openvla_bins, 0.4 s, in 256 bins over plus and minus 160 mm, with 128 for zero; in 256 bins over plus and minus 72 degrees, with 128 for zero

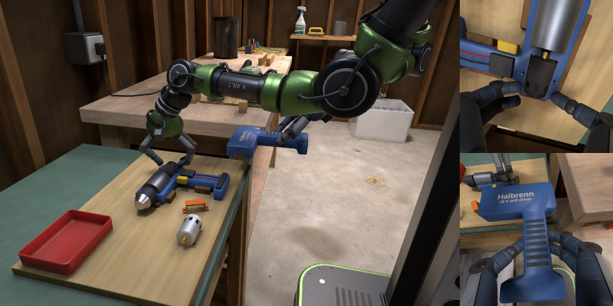R 132 -42 759, -64 61 47, 24 -42 87, 31, tips 0 -24 144, 12 24 146, -12 24 146. L -153 32 776, 5 91 42, -100 2 9, 40, tips 0 29 129, 12 -28 130, -12 -29 130. Base. Camera 1183, 2 -90 -44

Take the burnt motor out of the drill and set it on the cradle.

128 128 128 128 128 128 32 128 128 128 128 128 128 128 128 128 128 128 129 128 128 128 71 128 128 129 128 129 129 128 130 128 128 128 128
